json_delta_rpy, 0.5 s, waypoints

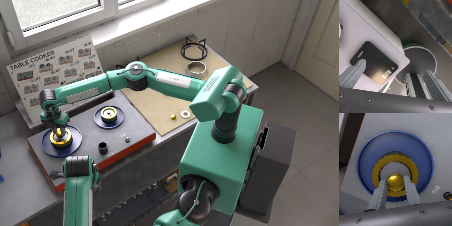R 768 -16 140, 0 0 -100, -100 -9 0, 31. L 406 311 322, 0 0 -100, 0 -100 0, 110. Base. Camera -18 764 1428, 22 -63 -75, -93 -36 3

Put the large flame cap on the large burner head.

{"right": {"position": {"x": 0.0, "y": -0.5, "z": -12.4}, "rotation": {"roll": 0.0, "pitch": -0.4, "yaw": 0.0}, "grip": 0.00}, "left": {"position": {"x": 0.1, "y": 0.2, "z": -0.1}}}
